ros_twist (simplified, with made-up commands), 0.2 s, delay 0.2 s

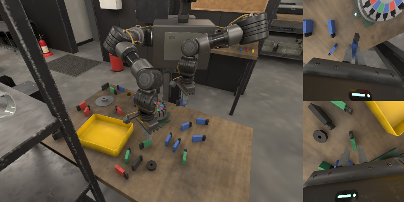R 628 -165 70, 0 0 -100, -77 -63 0, 25. L 411 10 116, 0 0 -100, -93 -37 -1, 11. Base. Camera 1118 -101 641, -80 -7 -60, -8 100 -1

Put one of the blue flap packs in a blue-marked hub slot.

right_twist: {linear: {x: 0.000, y: 0.000, z: 0.000}, angular: {x: 0.00, y: 0.00, z: 0.00}}
right_gripper: {position: 0.025}
left_twist: {linear: {x: 0.026, y: -0.095, z: 0.004}, angular: {x: -0.02, y: -0.02, z: -0.61}}
left_gripper: {position: 0.000}
cmd_vel: {linear: {x: 0.000, y: 0.000}, angular: {z: 0.00}}
